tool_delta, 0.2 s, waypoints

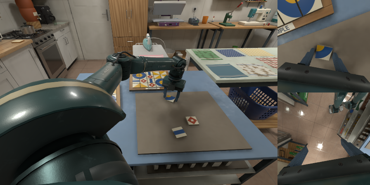R 437 166 -239, 0 100 0, -58 0 82, 110. L 184 471 561, -1 100 0, 87 1 -50, 59. Base. Head 55 38. Camera 1407, 0 61 79, 100 0 0

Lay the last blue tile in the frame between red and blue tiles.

L500500500500500500481 B500500500 E500500
